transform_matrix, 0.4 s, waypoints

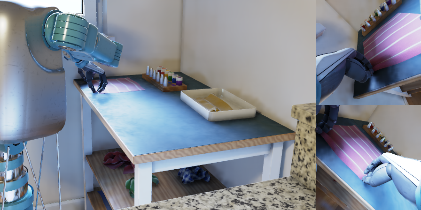R 558 27 15, 2 -1 -100, 82 -57 2, 8, tips 15 37 124, 21 60 125, 4 60 125. L 680 172 14, 6 -3 -100, -89 45 -6, 1, tips 17 -44 120, 21 -59 123, 4 -61 122. Base. Camera -847 -1025 508, 84 44 -31, 47 -88 2
right matrix: 0.573 0.819 0.015 0.558 0.819 -0.573 -0.012 0.027 -0.001 0.019 -1.000 0.015; gripper: 0.008; thumb: 0.015 0.037 0.124; index: 0.021 0.060 0.125; middle: 0.004 0.060 0.125
left matrix: -0.453 -0.890 0.055 0.680 -0.891 0.453 -0.026 0.172 -0.002 -0.061 -0.998 0.014; gripper: 0.001; thumb: 0.017 -0.044 0.120; index: 0.021 -0.059 0.123; middle: 0.004 -0.061 0.122
base: 0.000 0.000 0.000

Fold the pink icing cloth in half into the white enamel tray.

right matrix: 0.574 0.819 0.015 0.558 0.819 -0.573 -0.013 0.027 -0.002 0.020 -1.000 0.014; gripper: 0.010; thumb: 0.015 0.035 0.124; index: 0.021 0.059 0.124; middle: 0.004 0.059 0.125
left matrix: -0.453 -0.890 0.053 0.680 -0.891 0.452 -0.024 0.173 -0.002 -0.059 -0.998 0.012; gripper: 0.005; thumb: 0.016 -0.038 0.123; index: 0.021 -0.058 0.124; middle: 0.004 -0.061 0.124
